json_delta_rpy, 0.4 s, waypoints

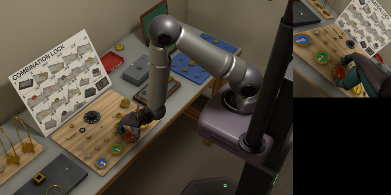R 417 212 18, 0 0 -100, 100 9 0, 45, tips 15 15 124, 24 76 125, 7 76 125, -10 41 57, -22 40 52. Base. Camera -231 985 1272, 41 -57 -71, -81 -59 0

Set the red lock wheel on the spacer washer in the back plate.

{"arm": {"position": {"x": 9.7, "y": -30.1, "z": 40.0}, "grip": 0.31, "thumb": {"thumb_x": 0.9, "thumb_y": 18.2, "thumb_z": -3.0}, "index": {"index_x": -1.1, "index_y": -9.1, "index_z": -1.3}, "middle": {"middle_x": -0.1, "middle_y": -9.3, "middle_z": -2.2}, "ring": {"ring_x": -1.0, "ring_y": 1.1, "ring_z": -1.2}, "little": {"little_x": 0.4, "little_y": -0.2, "little_z": 0.1}}, "base": {"forward": 0.0, "left": -0.1, "turn_left": 0.0}}
